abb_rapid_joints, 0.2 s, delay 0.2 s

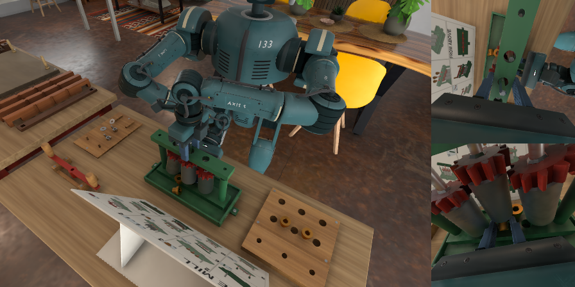R joints 85 9 -125 117 15 -100 -51, 447 -34 851, 89 -7 -45, -7 -100 0, 28. L joints 94 8 -84 82 94 -96 -24, 455 -33 986, -1 -1 -100, -99 16 1, 40. Torso joints 359. Base. Camera 846 181 1475, -66 -24 -72, -38 92 5
T_ROB_R: MoveAbsJ [85.2,9.0,-125.3,117.3,15.1,-100.3,-50.5], vmax, fine, tool0;
T_ROB_R: g_MoveTo 28.2;
T_ROB_L: MoveAbsJ [94.0,8.0,-84.2,82.5,93.8,-96.1,-24.5], vmax, fine, tool0;
T_ROB_L: g_MoveTo 39.9;
Set_torso [359.3];
Set_base [0.0,0.0,0.0];

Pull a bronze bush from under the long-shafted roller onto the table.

T_ROB_R: MoveAbsJ [85.8,9.0,-124.9,118.2,14.8,-101.6,-50.6], vmax, fine, tool0;
T_ROB_R: g_MoveTo 0.0;
T_ROB_L: MoveAbsJ [94.2,8.1,-83.9,82.8,93.9,-96.3,-23.8], vmax, fine, tool0;
T_ROB_L: g_MoveTo 0.5;
Set_torso [360.3];
Set_base [-0.1,-0.2,0.0];
